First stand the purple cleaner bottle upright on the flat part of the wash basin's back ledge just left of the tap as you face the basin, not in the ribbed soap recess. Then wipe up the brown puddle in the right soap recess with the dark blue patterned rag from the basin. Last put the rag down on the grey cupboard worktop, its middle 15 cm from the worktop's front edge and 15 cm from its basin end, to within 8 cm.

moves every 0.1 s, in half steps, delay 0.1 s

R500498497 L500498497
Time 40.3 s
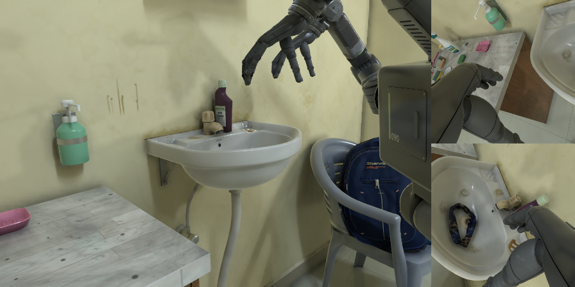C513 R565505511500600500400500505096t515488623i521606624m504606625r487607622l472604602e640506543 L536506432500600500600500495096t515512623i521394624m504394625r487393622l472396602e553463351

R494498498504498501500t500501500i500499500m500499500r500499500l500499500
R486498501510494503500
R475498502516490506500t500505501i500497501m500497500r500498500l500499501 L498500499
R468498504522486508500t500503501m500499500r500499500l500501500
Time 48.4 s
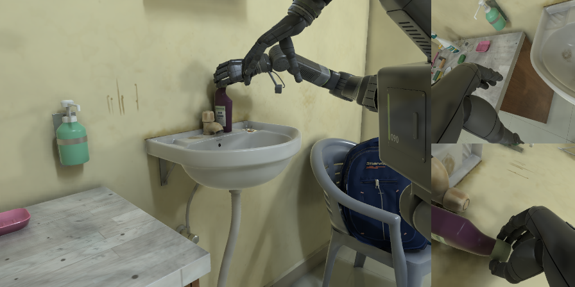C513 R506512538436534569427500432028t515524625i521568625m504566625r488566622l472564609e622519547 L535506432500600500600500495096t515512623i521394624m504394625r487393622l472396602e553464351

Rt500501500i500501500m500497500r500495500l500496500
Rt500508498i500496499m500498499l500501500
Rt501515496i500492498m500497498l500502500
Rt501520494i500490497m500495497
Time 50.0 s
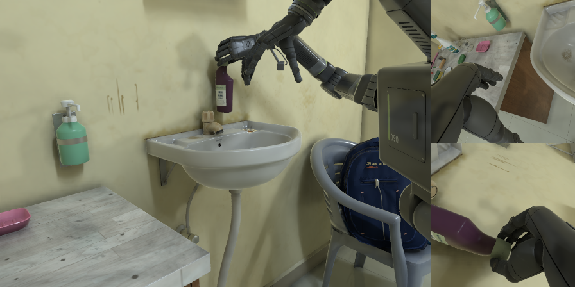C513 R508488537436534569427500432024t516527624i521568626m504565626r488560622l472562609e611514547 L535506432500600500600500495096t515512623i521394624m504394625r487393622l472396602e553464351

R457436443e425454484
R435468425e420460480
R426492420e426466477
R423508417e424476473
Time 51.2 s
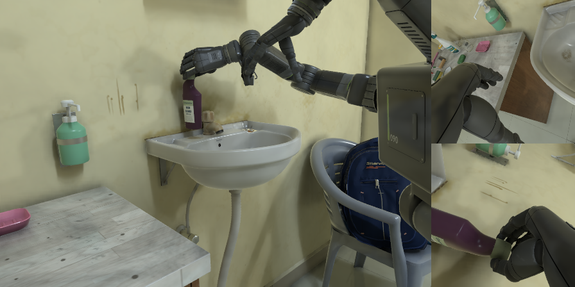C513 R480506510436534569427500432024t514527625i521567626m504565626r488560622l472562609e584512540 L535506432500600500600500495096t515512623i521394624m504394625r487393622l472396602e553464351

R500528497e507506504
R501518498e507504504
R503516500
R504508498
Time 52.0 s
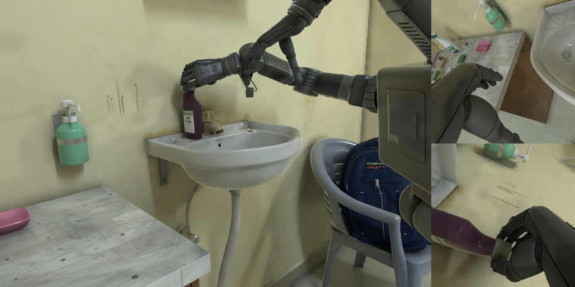C513 R479512511436534569427500432024t514527625i521567626m504565626r488560622l472562609e586513540 L535506432500600500600500495096t515512623i521394624m504394625r487393622l472396602e553464351

Rt501500500i500499500m500499500
Rt500499500i500501500m500501500r500501500l500501500
Rt500499500i500502500m500502500r500502500l500502500
Rt500499500i500502500m500503500r500503500l500503500
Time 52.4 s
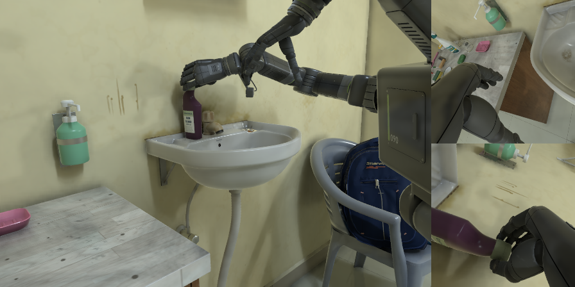C513 R479512511436534569427500432029t514524625i521569626m503567626r488561622l472563609e586513540 L535506432500600500600500495096t515512623i521394624m504394625r487393622l472396602e553464351

Rt500498500i500503500m500503500r500504500l500504500
Rt500493500i500507500m500508500r500513500l500511500
Rt501489499i500512499m500512499r500513500l500513500
Rt501490499m500511499r500515500l500516500
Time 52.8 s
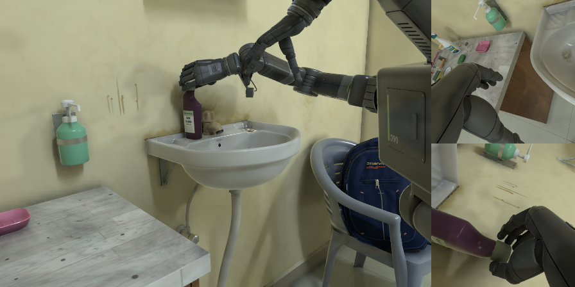C513 R479512511436534569427500432043t514518625i521576626m503575626r488573622l472573609e586513540 L535506432500600500600500495096t515512623i521394624m504394625r487393622l472396602e553464351

Ri500505500
hold
hold
hold
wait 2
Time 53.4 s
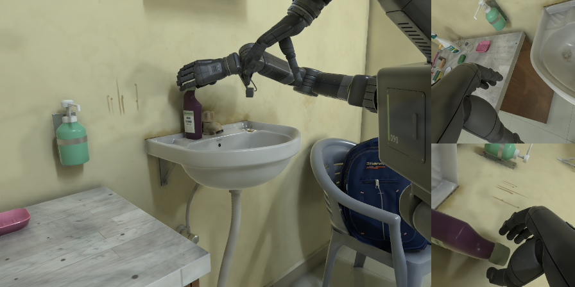C513 R479512511436534569427500432055t515512624i521581626m503581625r488581622l472584609e586513540 L535506432500600500600500495096t515512623i521394624m504394625r487393622l472396602e553464351

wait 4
R517488483r500501500
R533480467t500499500i500502499m501502500r500503500l501502500
R548474449494502498500
R556478440488506495500i500501500r500501500l500501500
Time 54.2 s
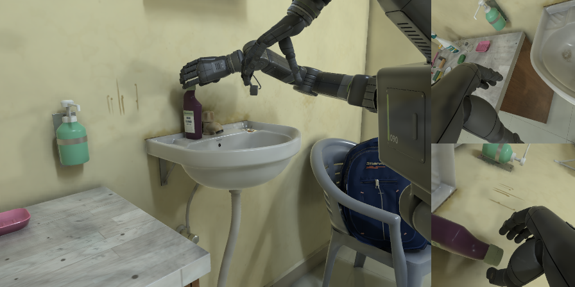C513 R485509505436535568427499432057t515511624i521583625m504583625r488584622l473586609e586512540 L535506432500600500600500495096t515512623i521394624m504394625r487393622l472396602e553464351

R551494446479512490500
R537514463472514490500m500499500
R523528475468516489500
R519532484466516487500r500499500l500499500
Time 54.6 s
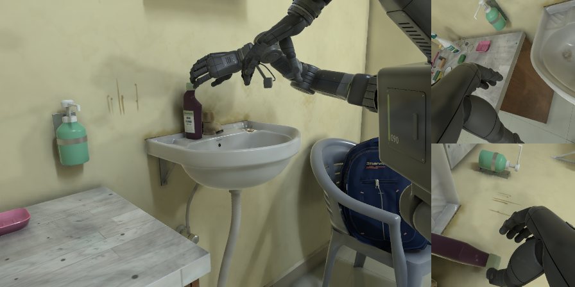C513 R493512497445552566421493440057t515511624i521583625m504583625r488584622l472585609e583511539 L535506432500600500600500495096t515512623i521394624m504394625r487393622l472396602e553464351

R516534487468516486500
R515534489468516486500t500501500
R514534486466516487500i500499500
R515534489468516489500e504500501
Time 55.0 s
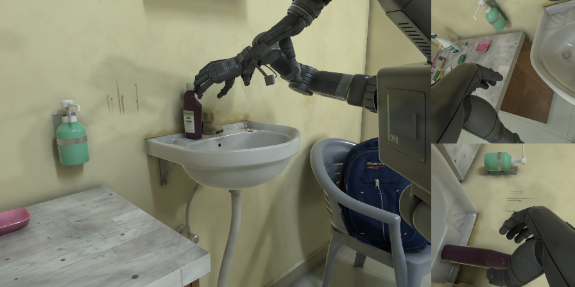C513 R497520494459572556413488452056t515511624i521583625m504582625r488583622l472584609e581512538 L535506432500600500600500495096t515512623i521394624m504394625r487393622l472396602e553464351

R515534489468516489500e506500502
R516534490468516489500t500501500r500499500e506504502
R516538490468516486500i500499500m500499500e505514504
R513534490466516487500m499500500l500499500
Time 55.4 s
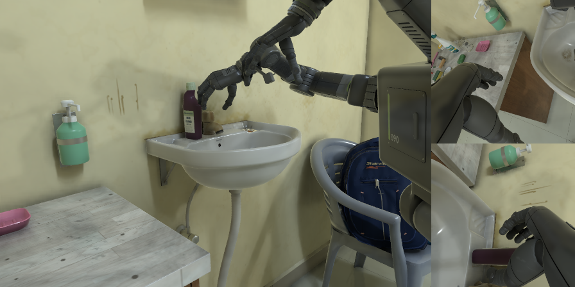C513 R500529492472586542407486465055t515512624i521582625m504582625r488582622l472584609e583513539 L535506432500600500600500495096t515512623i521394624m504394625r487393622l472396602e553464351

R513536490466516487500m500499500
R515538492468516489500m500500501r500499500 L503498497
R515542492468516489500i500499500m500499500
R515550492469516487500t500501500m500498500l500499500
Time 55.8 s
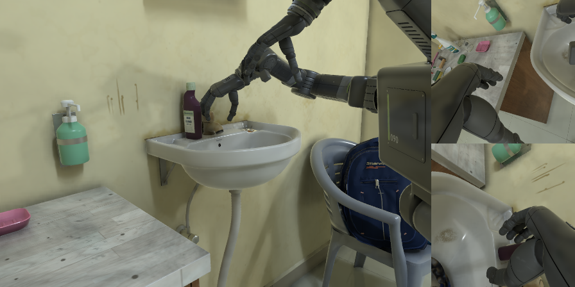C513 R503538490484596522403489480054t515512624i521581625m504582625r488582622l472583609e585516540 L535506432500600500600500495096t515512623i521394624m504394625r487393622l472396602e553464351

R514562493469516487500t500505500i500498500m500499500
R511576496468514489500t500501500i500499500m500499500r500499500
R506592500475510492500
R500602503485508496500t500499500m500499500
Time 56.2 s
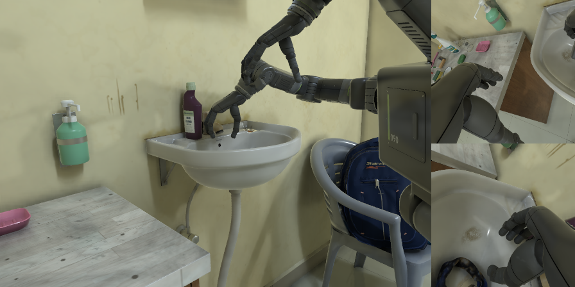C513 R505554489494600502401494491051t515514624i521580625m504580625r488581622l472582609e590522542 L535506432500600500600500495096t515512623i521394624m504394625r487393622l472396602e553464351

R496600505494504498500
R495588506e509516502
R496566505500500500500
R497542503
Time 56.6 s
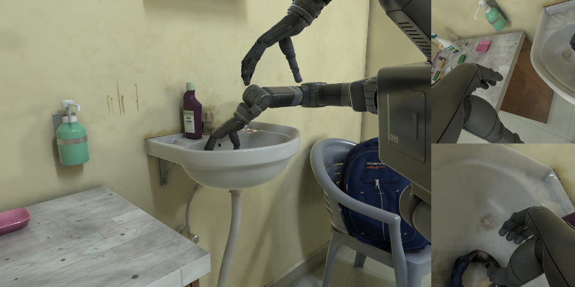C513 R504573490495600500400495493051t515514624i521580625m504580625r488581622l472582609e592526543 L535506432500600500600500495096t515512623i521394624m504394625r487393622l472396602e553464351

R500522500
hold
hold
hold
R501514498t500503500i500498500m500499500r500499500l500499500
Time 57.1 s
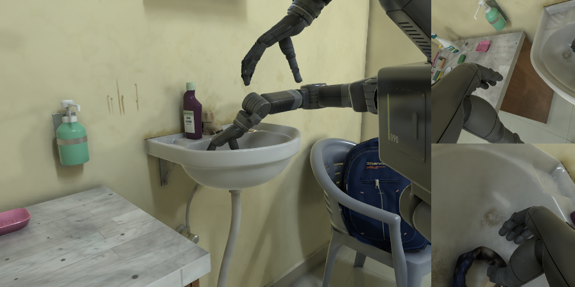C513 R504576490495600500400495493051t515514624i521580625m504580625r488581622l472582609e592527543 L535506432500600500600500495096t515512623i521394624m504394625r487393622l472396602e553464351

R501532498t500507500i500496500m500498500r500498500l500498500
R503540500t500502500i500499500m500499500
R501534498t500507500i500496500m500497500r500495500l500495500
R501522498t500501500m500496500
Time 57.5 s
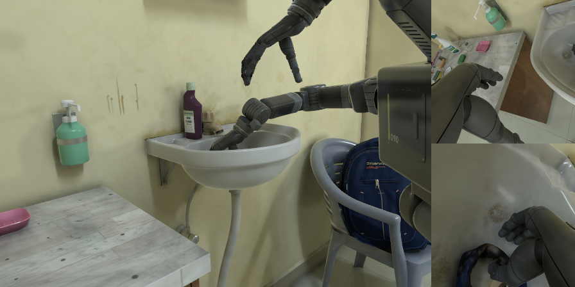C513 R504583490495600500400495493045t515518624i521577625m504578625r488579622l472580609e592529542 L535506432500600500600500495096t515512623i521394624m504394625r487393622l472396602e553464351

Rt501508499i500495499m500498499r500494500l500494500
R503500497t500500501i500498500m500498500r500498500l500498500
R503500497t500503500i500496500m500496500r500495500l500495500
R503502497t499502500r499495500l500495500
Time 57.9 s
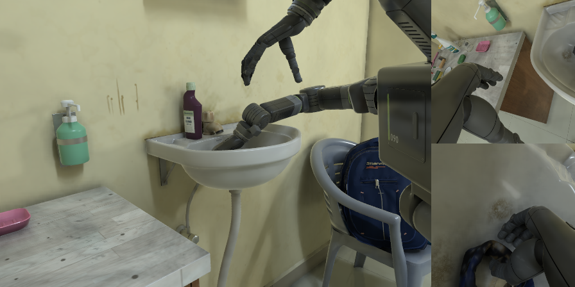C513 R504585490495600500400495493036t515523624i521573625m504575625r488573622l472575609e591529542 L535506432500600500600500495096t515512623i521394624m504394625r487393622l472396602e553464351

R501502498t500504500i500495500m500495500r499495500
Rt500503500i500496500m500496500r500497500
Ri500499500m500499500r500497500l501497500
Rt501510498i500495499m500498500r500496500l500496500
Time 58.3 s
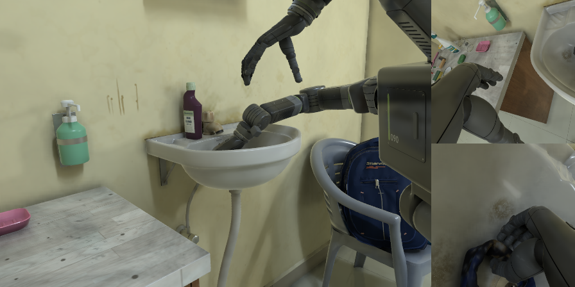C513 R504585490495600500400495493027t515526624i521568625m504569625r487567622l472570609e591530542 L535506432500600500600500495096t515512623i521394624m504394625r487393622l472396602e553464351

Rt502521493i500489497m500495498r500496500l500496500
Rt503530488i500483495m500491497
Rt503525489i499486495m500491497r500498500l500497500
Rt501512495i499492497m500495499r500497500
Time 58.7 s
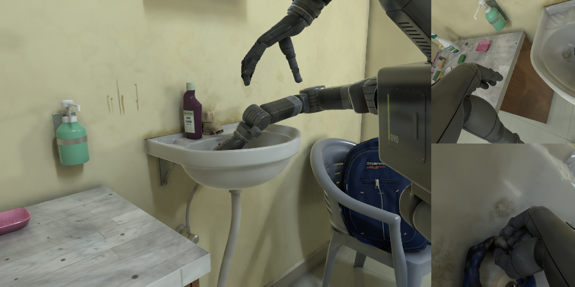C513 R504586490495600500400495493000t516545619i521559623m504562623r487563622l472566609e591530542 L535506432500600500600500495096t515512623i521394624m504394625r487393622l472396602e553464351

Rt501507498i499493498m500498501r500497500l500497500
Rt502509496i500490497m500498500r500497500l500497500
Rt503516493i500486496m500495499r500497500l500497500
Rt503517491i500484495m500494498r500497500l501497500
Rt503518491
Rt503519490i499483493m500495498r500498500l500497500
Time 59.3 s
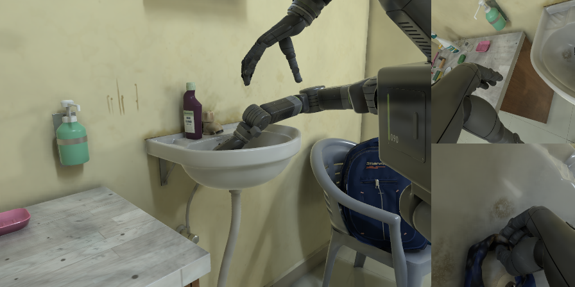C513 R504586490495600500400495493000t516547619i522559625m504557623r487557622l473560609e591530542 L535506432500600500600500495096t515512623i521394624m504394625r487393622l472396602e553464351

Ri498483493r500498500
Rt503519490i498482493m501495499r500498500l500498500
hold
Rt503520490m501494498r500499500
R503490500t502513494i500485495m500496499r500499500l500499500
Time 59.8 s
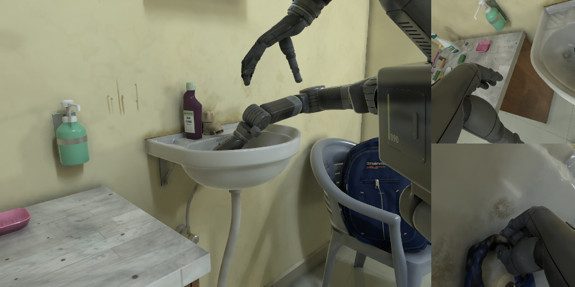C513 R504586490495600500400495493000t516547620i520560625m504557624r487555622l472557609e591530542 L535506432500600500600500495096t515512623i521394624m504394625r487393622l472396602e553464351

R506468500t501506498i500489497m500498500r500498500
R507442501t501505499l500498500
R510414501t501506498
R512396502t501508497i499489496m500497499r500499500
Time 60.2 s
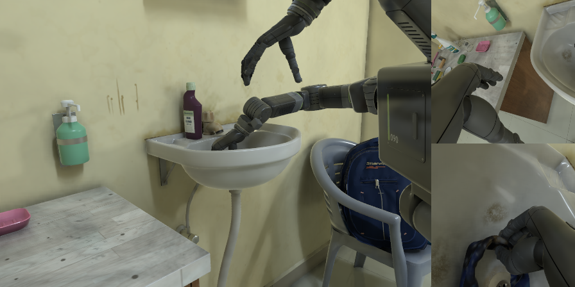C513 R505575491495600500400495493000t516546621i521559626m504557624r487553622l472555609e593527543 L535506432500600500600500495096t515512623i521394624m504394625r487393622l472396602e553464351

R514384502t501509497i499488496
R518384507
R521386512t501513494i499486495m500496498e512466505
R526386522t502516492i499483493m500495497r500499500l500499500
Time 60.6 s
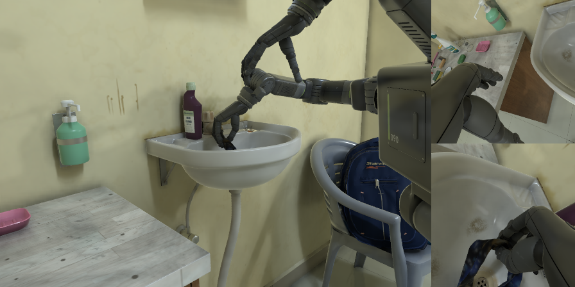C513 R509552493495600500400495493000t516546621i521559626m504556625r487553622l472555609e595521544 L535506432500600500600500495096t515512623i521394624m504394625r487393622l472396602e553464351

R531390531t502518491i499482493m501494497
R535396542t503520490i500481492
R540404552t503522488i500479492m501493497
R545410559t503523487i499479491m500492496
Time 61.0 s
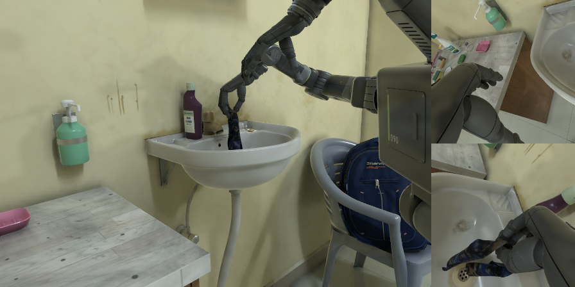C513 R516530501495600500400495493000t517547621i523559626m504556624r487552622l472554609e600516545 L535506432500600500600500495096t515512623i521394624m504394625r487393622l472396602e553464351

R547416565t503523487i497479491
R547422571503504503500t503524487
R543430576509512508500r500499500l500499500
R537438578514518512500i498478491m501492497
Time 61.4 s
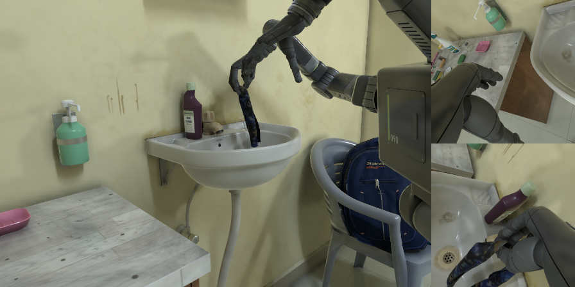C513 R525514517492600502400492497000t516547621i522559626m503556624r487552622l472554609e607515546 L535506432500600500600500495096t515512623i521394624m504394625r487393622l472396602e553464351

R525452570517524514500
R514468561519528518500m501492497
R504482551520528520500t503522487i490485493m501491496r500499500l500499500
R501488545521528518500
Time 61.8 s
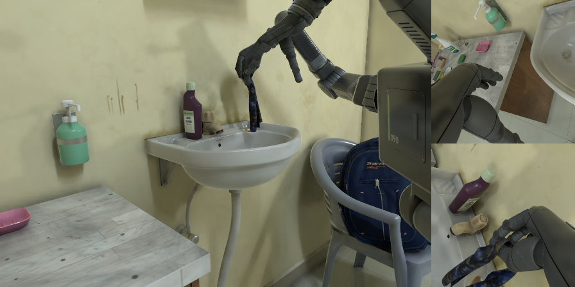C513 R528507531481597517403479513000t516550620i528554625m504556625r487551622l472553609e613515547 L535506432500600500600500495096t515512623i521394624m504394625r487393622l472396602e553464351

R498492543521528518500i492483493
R498494540519526518500i496480491
R500496544514520514500
R501498548511514509500m501487494
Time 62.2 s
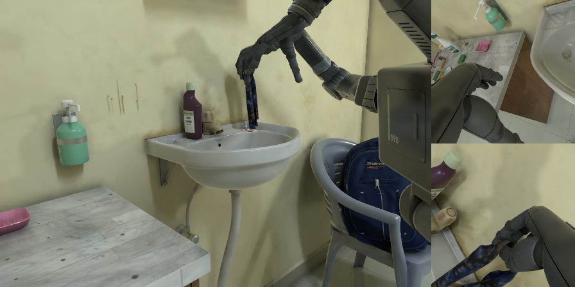C513 R527506541475591533410465527000t513551620i528550624m504559627r487550622l472552609e617517547 L535506432500600500600500495096t515512623i521394624m504394625r487393622l472396602e553464351

R500502552i492488494
R501512548
R502530541
R505550528t508520489i497484492
